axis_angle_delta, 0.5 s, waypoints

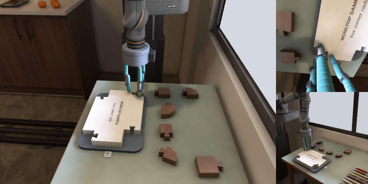R 422 -74 59, 0 0 -100, 71 -71 0, 50. Base. Camera 1110 -109 567, -80 5 -60, 7 100 -1

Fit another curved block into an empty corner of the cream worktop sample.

position: 3.4 4.9 2.9; rotation: 0.01 0.00 1.00 12.0; gripper: 6.9
